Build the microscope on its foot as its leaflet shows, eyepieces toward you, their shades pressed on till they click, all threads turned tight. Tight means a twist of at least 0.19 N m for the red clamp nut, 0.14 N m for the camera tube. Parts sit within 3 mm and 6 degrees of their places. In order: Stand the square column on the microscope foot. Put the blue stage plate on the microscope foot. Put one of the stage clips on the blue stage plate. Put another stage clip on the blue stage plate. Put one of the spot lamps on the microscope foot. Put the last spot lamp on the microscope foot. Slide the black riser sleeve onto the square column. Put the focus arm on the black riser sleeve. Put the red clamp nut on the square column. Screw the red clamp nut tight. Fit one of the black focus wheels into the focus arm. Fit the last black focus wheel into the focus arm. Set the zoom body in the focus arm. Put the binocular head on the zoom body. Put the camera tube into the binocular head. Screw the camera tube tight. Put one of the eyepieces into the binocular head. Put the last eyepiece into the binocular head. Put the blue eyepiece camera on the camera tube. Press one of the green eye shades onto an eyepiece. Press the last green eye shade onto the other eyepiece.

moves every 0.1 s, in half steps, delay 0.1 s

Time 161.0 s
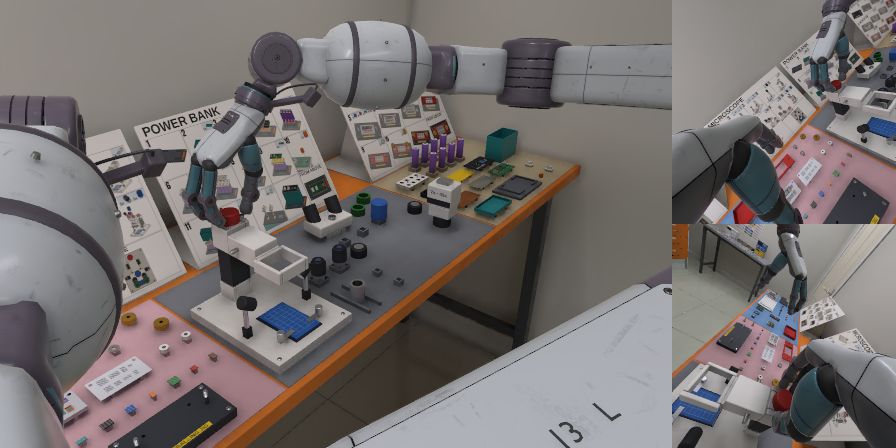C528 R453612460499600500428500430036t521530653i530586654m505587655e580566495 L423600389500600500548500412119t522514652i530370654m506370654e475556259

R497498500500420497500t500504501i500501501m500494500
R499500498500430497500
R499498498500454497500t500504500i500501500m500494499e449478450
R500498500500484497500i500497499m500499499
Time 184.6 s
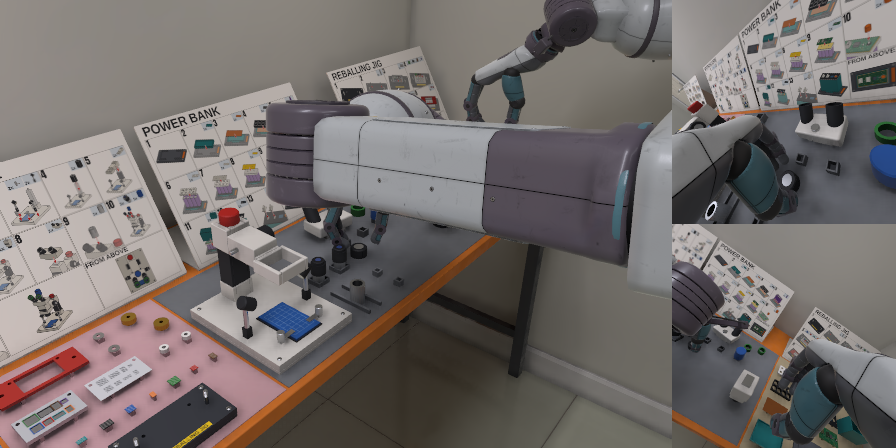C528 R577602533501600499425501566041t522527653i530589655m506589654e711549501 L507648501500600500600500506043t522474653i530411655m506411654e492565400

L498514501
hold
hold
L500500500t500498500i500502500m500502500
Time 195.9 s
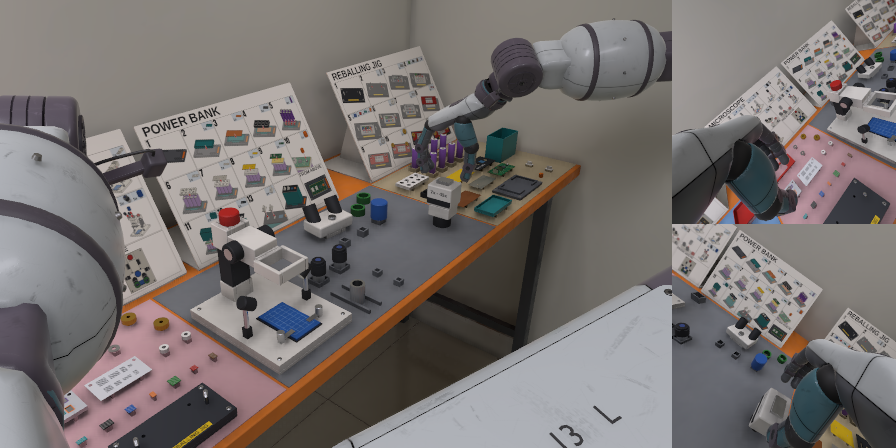C528 R555625530500600499421501561070t521513653i530603655m506603654e691561510 L423600389500600500549500413042t521473653i530411655m506411654e475556259

R500546500
R498538501
R500530500
R500514500
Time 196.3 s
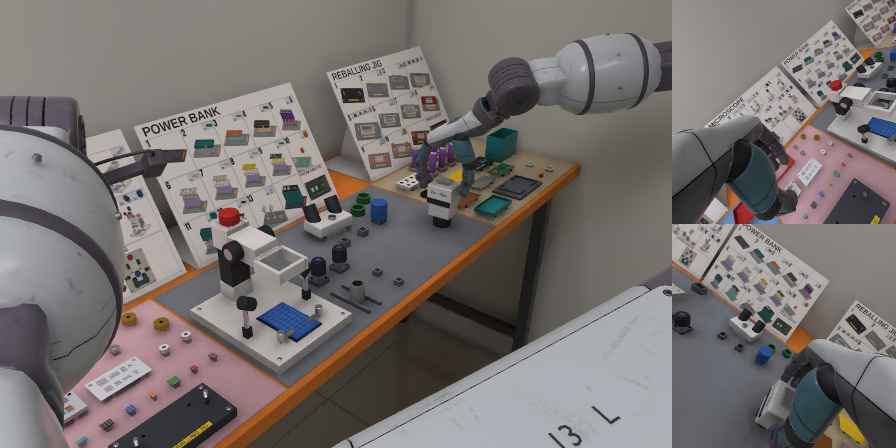C528 R555634530500600499421501561070t521513653i530603655m506603654e690563510 L423600389500600500549500413042t521473653i530411655m506411654e475557259

hold
hold
Rt500503500i500499500m500498500
Rt500506500i500495500m500495500
Rt500509500i500492500m500491500
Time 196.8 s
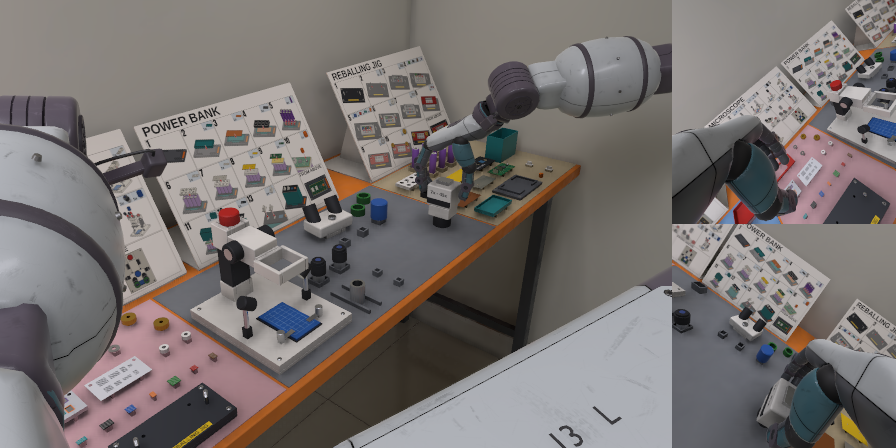C528 R555635530500600499421500561068t521514653i530602655m506602655e690563510 L423600389500600500549500413042t521473653i530411655m506411654e475557259

Rt500511500i500490500m500490500
Rt500501500i500498500m500499500
Rt501508499i500495499m500498499
Rt501518497i500489498m500495498
Rt502525495i500484497m501492498
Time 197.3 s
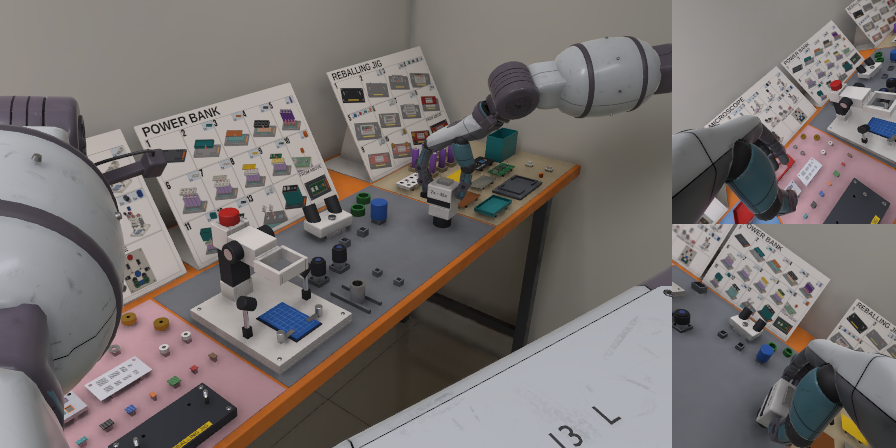C528 R555635530500600499421501561052t522522653i530595655m506596654e690563510 L423600389500600500549500413042t521473653i530411655m506411654e475557259

hold
Rt502525495i500483497m500490498
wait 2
R500482500
R500458500
R500424500
R500396500
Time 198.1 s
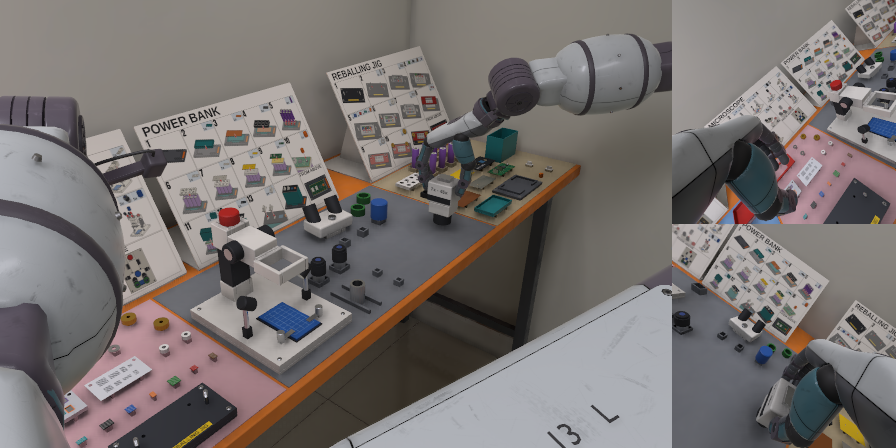C528 R555632530500600499421501561052t522522653i530594655m505595654e691562510 L423600389500600500549500413042t521473653i530411655m506411654e475557259

R500376500e502464503
R497370495500498500500e496460505
R481378477500490500500
R460396455500480500500
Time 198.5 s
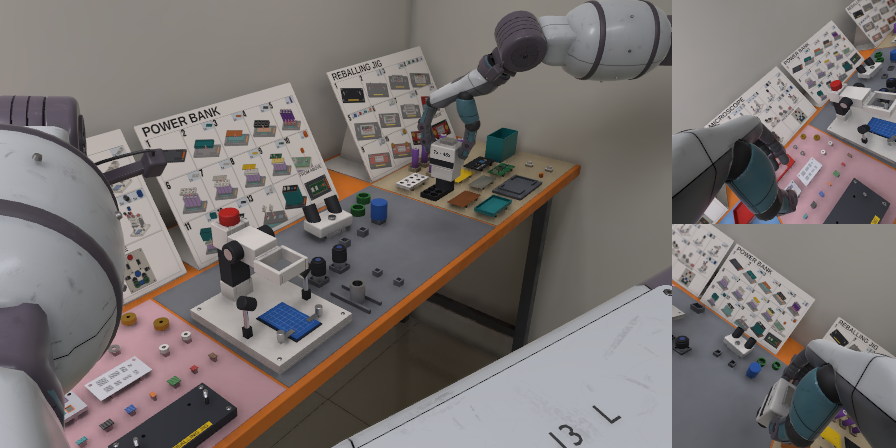C528 R554605529500600500420500560052t522522653i530594655m505595654e691554511 L423600389500600500549500413042t521473653i530411655m506411654e475556259

R439436428500466497500
R423470410500458497500e426504521
R416494400500454500500e418506519
R413496400500454500500e417510518
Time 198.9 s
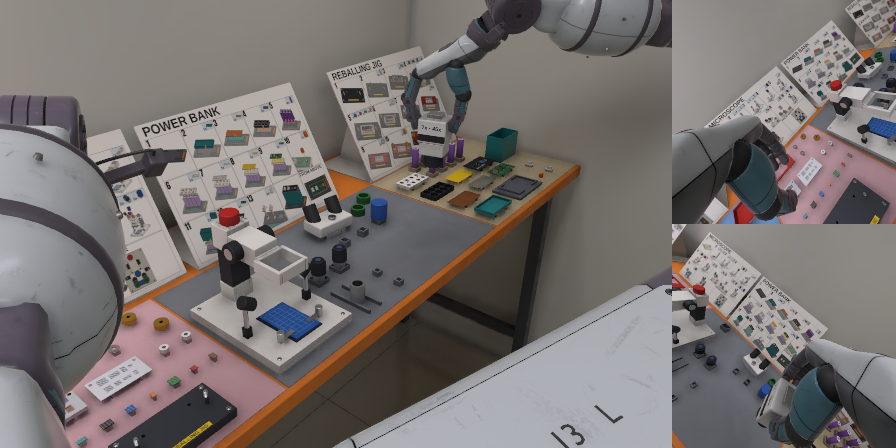C528 R543595517501600500410501543052t522522653i530594655m505595654e681554514 L423600389500600500549500413042t521473653i530411655m506411654e475556259

R416498400500452500500e410510515
R416496400501452502500e405510512
R417500402501454502500e401514507
R416496400498454501500e396510503
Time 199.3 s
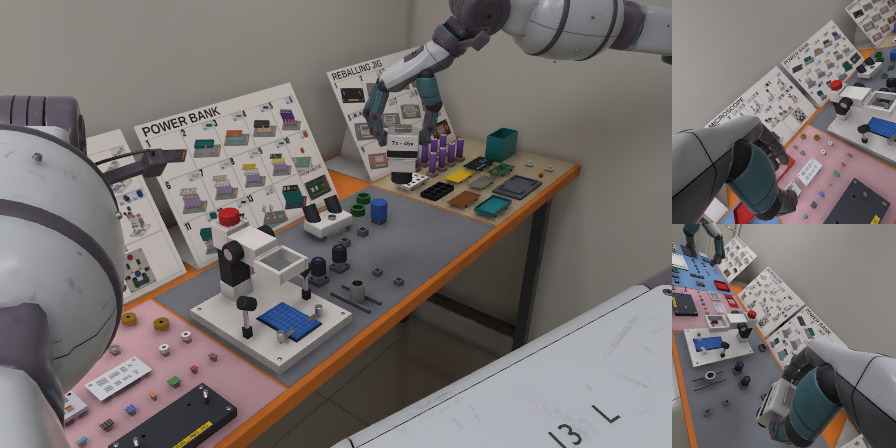C528 R523594494501600501400500506052t522522653i530594655m505595654e657557517 L423600389500600500549500413042t521473653i530411655m506411654e475557259

R416496400498454501500e390508498
R416498400500454500500e387510493
R416498400501454502500e382510486
R418498399501454502500e383508481
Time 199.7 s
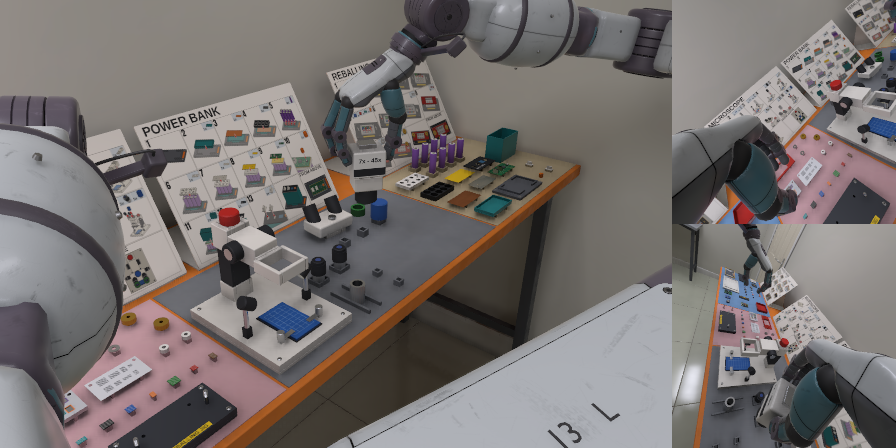C528 R508594476500600501403501477052t522522653i530594655m505595654e639558517 L423600389500600500549500413042t521473653i530411655m506411654e475556259

R418496399500454500500e380508473
R419496401500454500500e380508466
R420498405500456500500e382508459
R426500410501460502500e389510454
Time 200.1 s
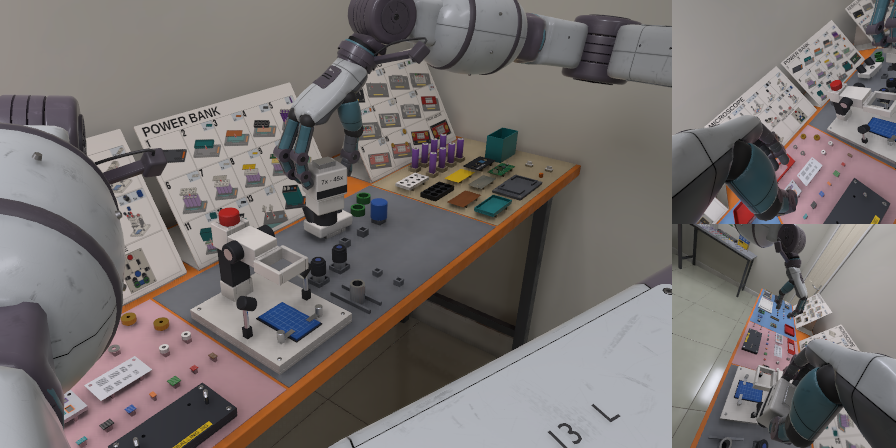C528 R488594454500600502418501443052t522522653i530594655m505595654e608560510 L423600389500600500549500413042t521473653i530411655m506411654e475556260

R439502425501466502500e408506458
R455508444501474502500e434508466
R475514471498486501500e466510480
R493522490e490514493
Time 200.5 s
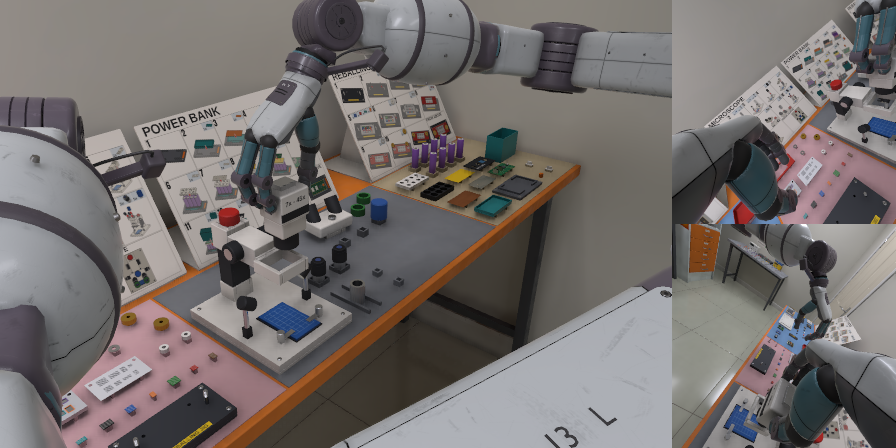C528 R476596439499600502433501426052t522522653i530594655m505595654e592562503 L423600389500600500549500413042t521473653i530411655m506411654e475557259

R501516502
R504506502501500502500
hold
hold
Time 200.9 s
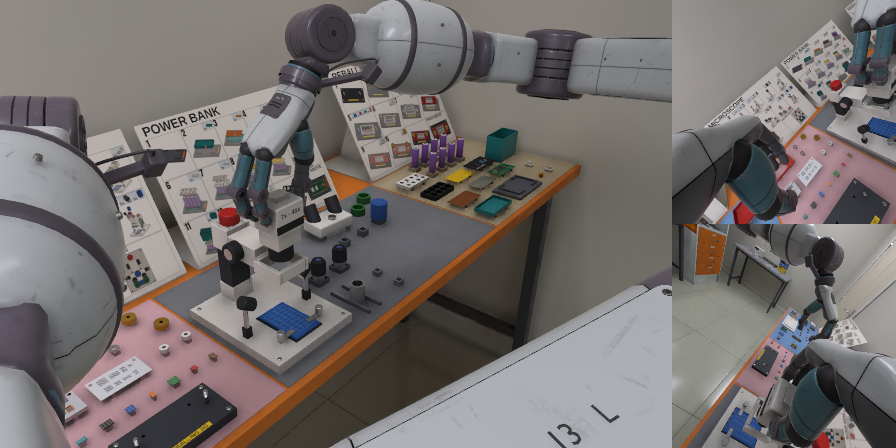C528 R476599439499600502434501425052t522522653i530594655m505595654e593563503 L423600389500600500549500413042t521473653i530411655m506411654e475557259

hold
hold
R500500500
R500504500
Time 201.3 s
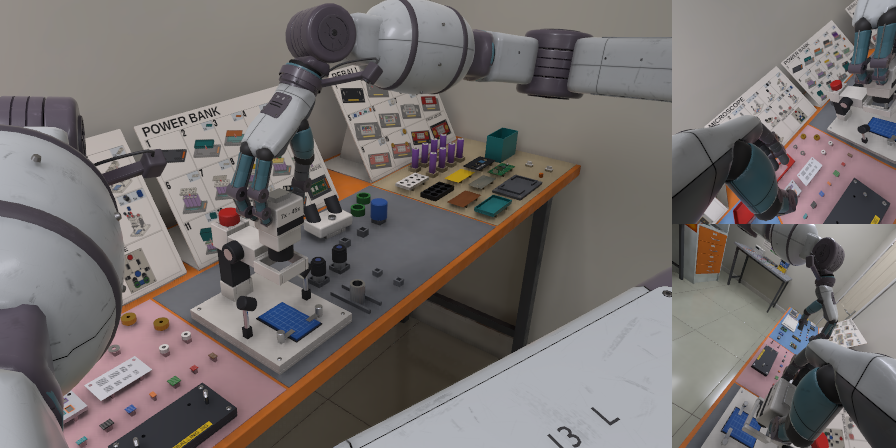C528 R476599439499600502434501425052t522522653i530594655m505595654e593563503 L423600389500600500549500413042t521473653i530411655m506411654e475557259

R500506500498498501500
R500508500t501526495i499483497m501491498
R500508500
R500508500
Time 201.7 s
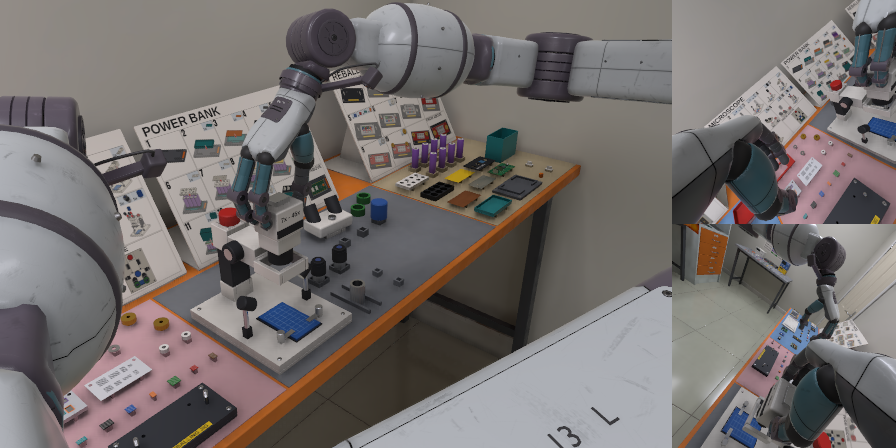C528 R476601439498600501434500425052t522522653i530594655m506595654e593565503 L423600389500600500549500413042t521473653i530411655m506411654e475557259

R500508500
R500508500
R500508500
R500506500
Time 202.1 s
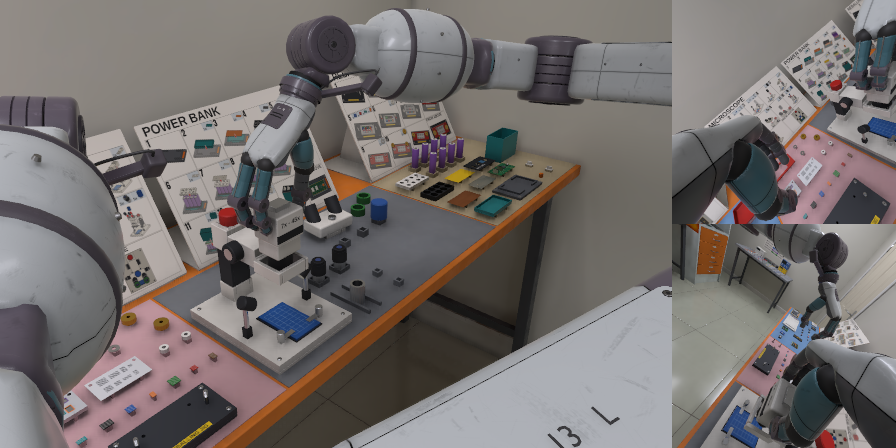C528 R475603439498600501434500425052t521522653i530594655m506595654e594567503 L423600389500600500549500413042t521473653i530411655m506411654e475557259

R502508499
R502508499
R500508500
R500506500
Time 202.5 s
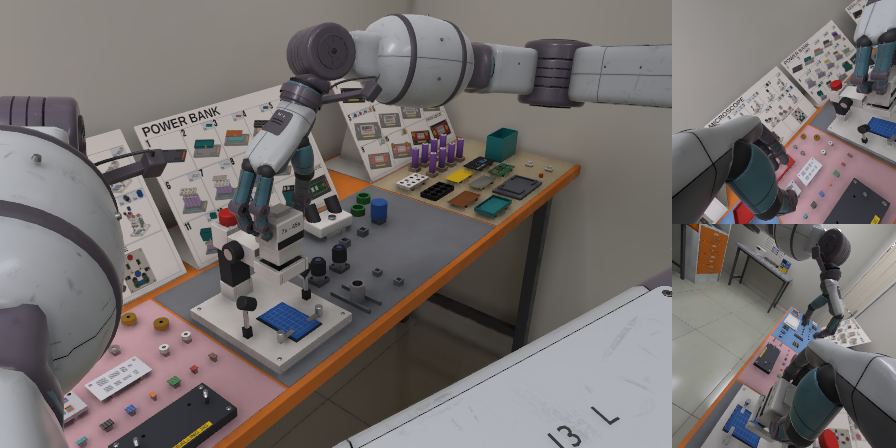C528 R476606439498600501434500425052t521522653i530594655m506595654e594568502 L423600389500600500549500413042t521473653i530411655m506411654e475557259

R500504500
R501504502
R501502502
R500502500
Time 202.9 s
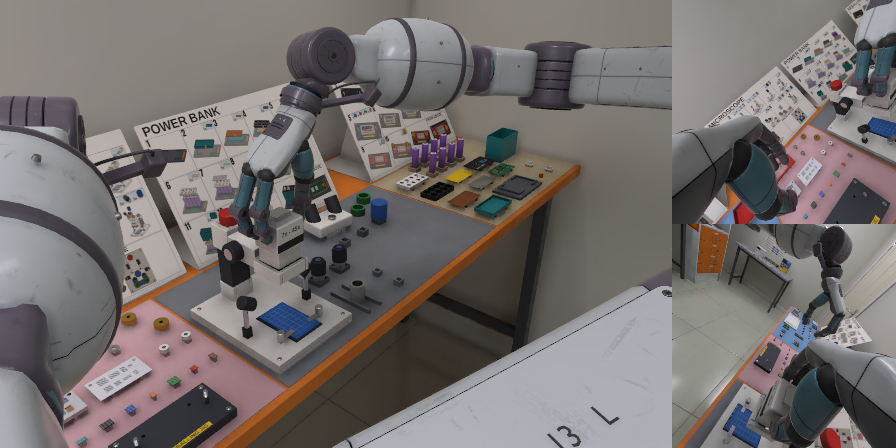C528 R476607440498600501434500425052t521522653i530594655m506595654e594568502 L423600389500600500549500413042t521473653i530411655m506411654e475557259

R500502500
R502506499
R502508499
R500508500
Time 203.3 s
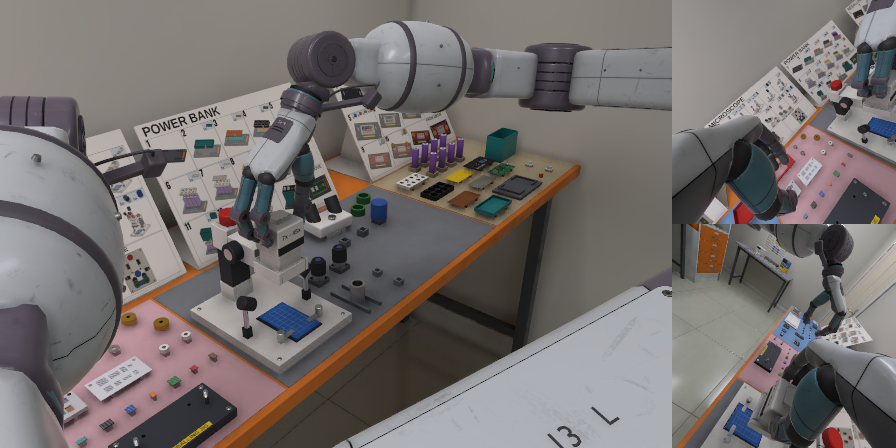C528 R476609439498600501434500425052t521522653i530594655m506595654e594570502 L423600389500600500549500413042t521473653i530411655m506411654e475557259

R500508500
R500508500e500498500
R500508500e500498500
R500508500
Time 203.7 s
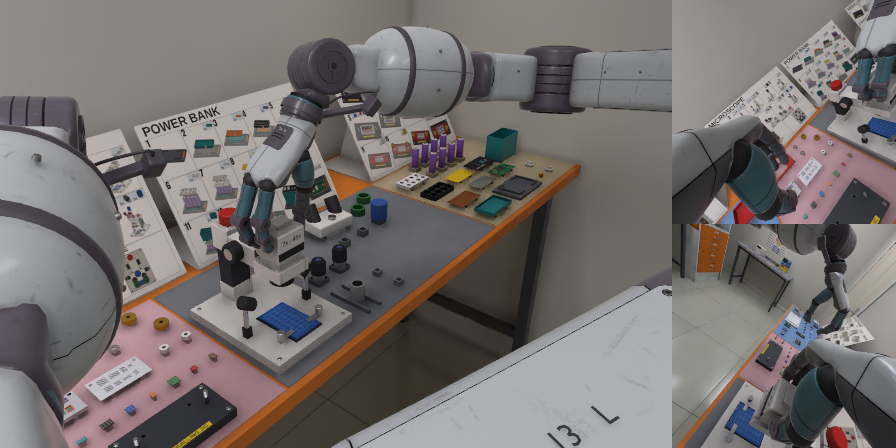C528 R476611440498600501434500425052t521522653i530594655m506595654e594570502 L423600389500600500549500413042t521473653i530411655m506411654e475557259

R502510499
R500508500
R500506500
R500506500
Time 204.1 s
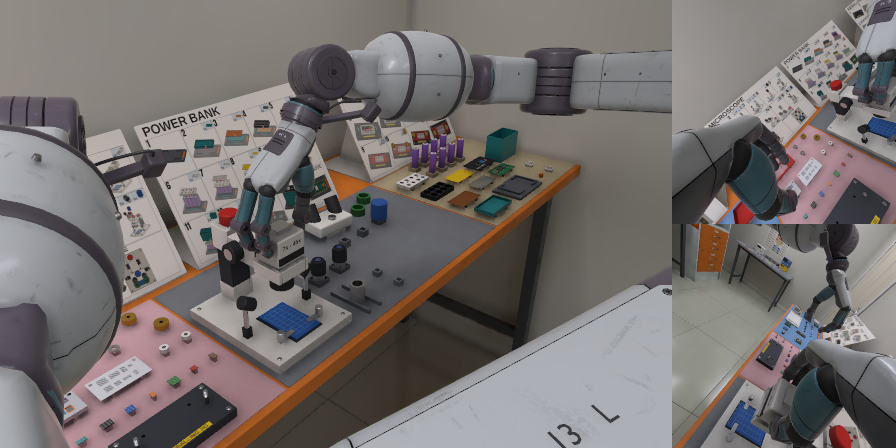C528 R475613440498600501434500425052t521522653i530594655m506595654e595571502 L423600389500600500549500413042t521473653i530411655m506411654e475556259

R500504500
hold
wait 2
R500502500t501513498i500491499m500495499
Rt499500500i500499500m500499500
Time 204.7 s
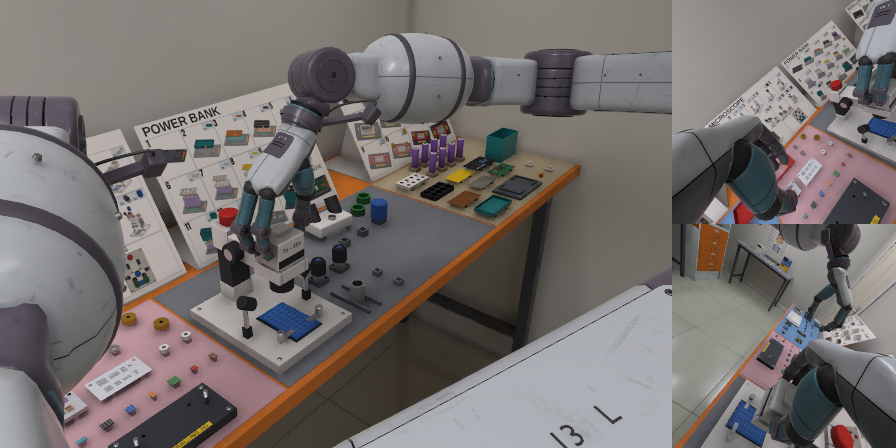C528 R476614439498600501434500425053t521521653i530595655m506595654e595572502 L423600389500600500549500413042t521473653i530411655m506411654e475556259

Rt500499500i500501500m500501500
hold
Rt501500500i500501500m500501500
Rt500499500i500501500m500501500
Rt500495500i500505500m500505500
Rt500494500i500506500m500506500
Rt500496500i500504500m500504500
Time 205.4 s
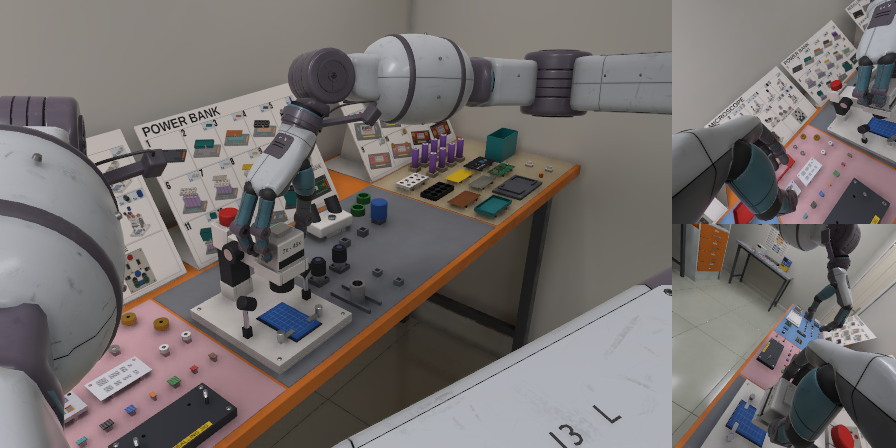C528 R476614439498600501434500425064t522516653i530600655m506601654e595572502 L423600389500600500549500413042t521473653i530411655m506411654e475556259

Rt500499500i500501500m500501500
R500490500i500499500m500499500
R500472500
R502454503500504500500
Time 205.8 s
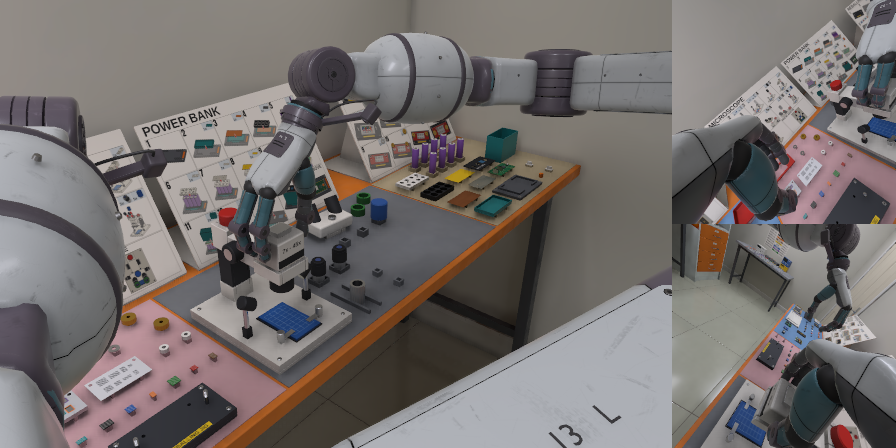C528 R476612440498600501434500425066t522515653i530601655m506601654e594571502 L423600389500600500549500413042t521473653i530411655m506411654e475556259

R504444509500512500500e505464511
R505454524500526500500t500496500i500503500m500503500
R506478543500546500500t500493500i500507500m500507500
R508502556500560500500t500490500i500510500m500510500
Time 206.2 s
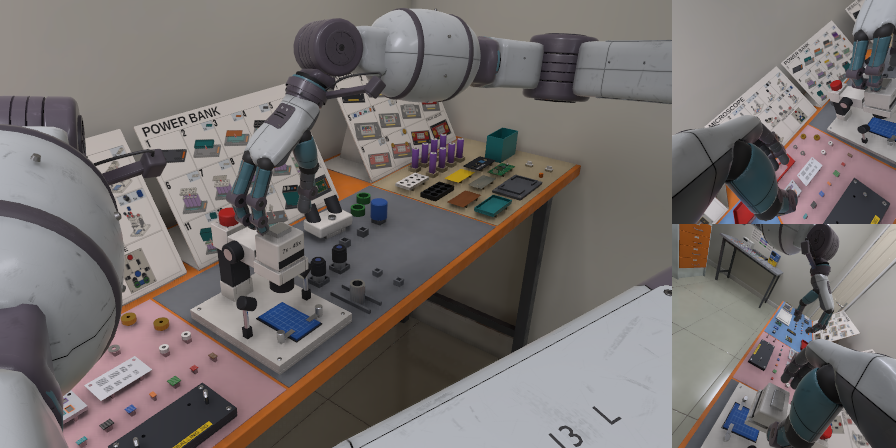C528 R476603444499600502421500438072t521512653i530604655m506604654e598565505 L423600389500600500549500413042t521473653i530411655m506411654e475556259

R510508562500566500500t500489500i500511500m500511500
R511506561498566501500t500489500i500511500m500511500
R510506559498564501500t500489500i500511500m500511500e537488518
R509508560500564500500t500492500
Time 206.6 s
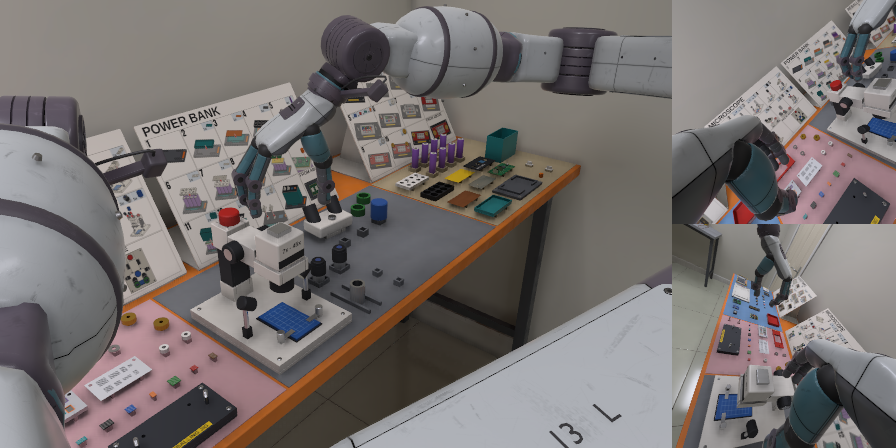C528 R479605457500600501402500480100t521498653i530619655m506618655e608563510 L423600389500600500549500413042t521473653i530411655m506411654e475557259

R509506560502566499500
R509506560502566499500
R509508560503566500500
R510508562503566500500e500498500
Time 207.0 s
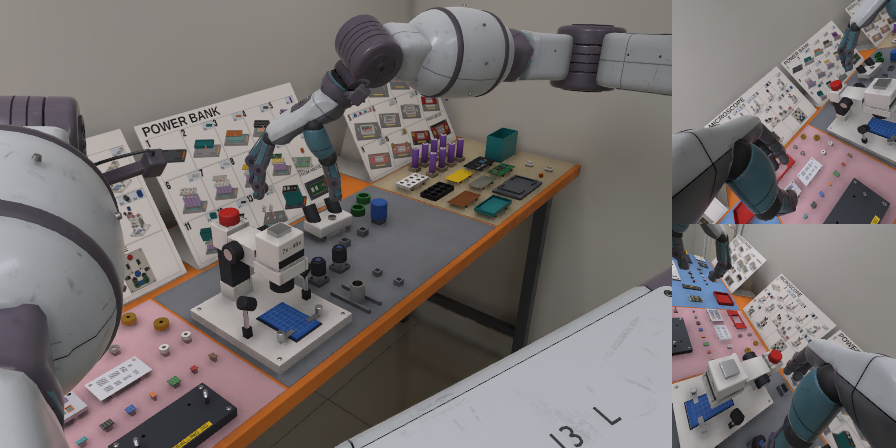C528 R481606468501600501402501522108t521494653i530622655m506622655e610563511 L423600389500600500549500413042t521473653i530411655m506411654e475557259

R509508560502564499500e493496497
R509506560502564499500e487496495
R509508560502566499500e480502492
R509508560502566499500e476502490
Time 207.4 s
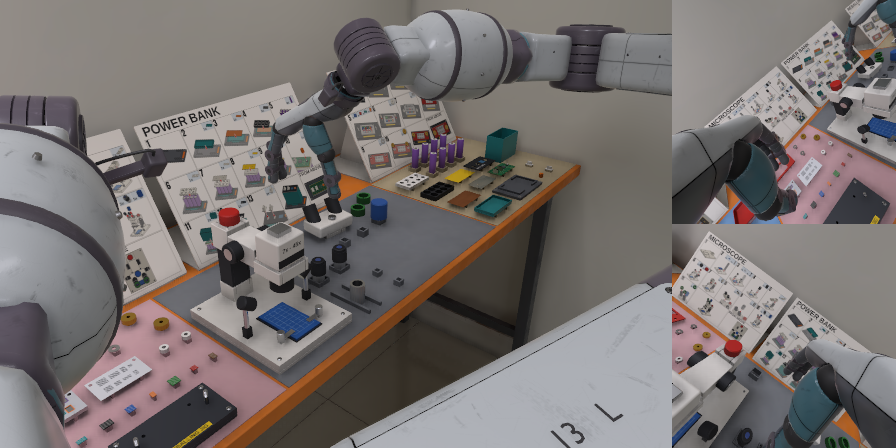C528 R483607481501600500423500563108t521494653i530622655m506622655e610563510 L423600389500600500549500413042t521473653i530411655m506411654e475556259

R509508560502566499500e469502488
R509508560502566499500e468502486
R509508560502566499500e464504484
R508508559503564498500e463504482
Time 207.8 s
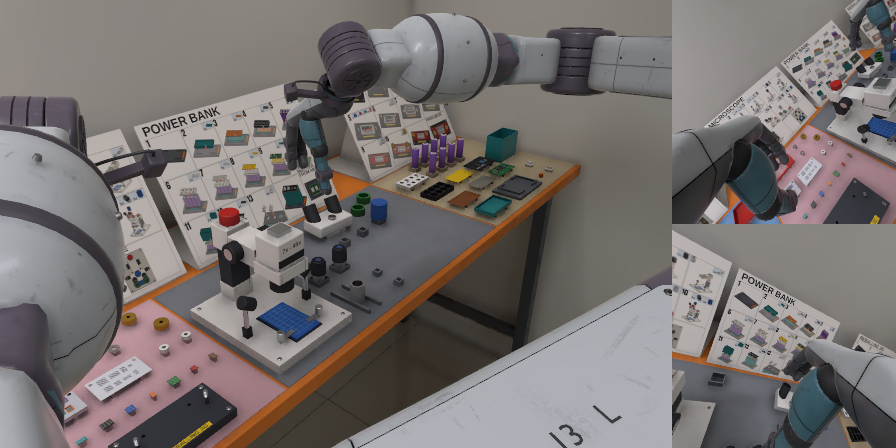C528 R485609495500600499466501594108t521494653i530622655m506622655e603564508 L423600389500600500549500413042t521473653i530411655m506411654e475556259

R509508560502564496500e462506481
R509508560500566497500e459502480
R509508560502566499500e460476485
R509510557502566499500e462446488
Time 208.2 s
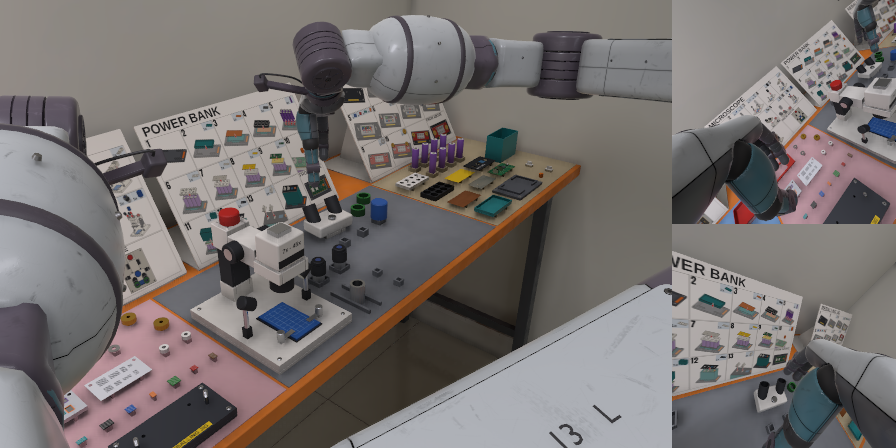C528 R487611507500600499512501599108t521494653i530622655m506622655e596563505 L423600389500600500549500413042t521473653i530411655m506411654e475557259

R509504560502566499500e461432486
R509506560500564497500e456436480
R509508560500564497500e453442475
R507526554500558500500e455454475
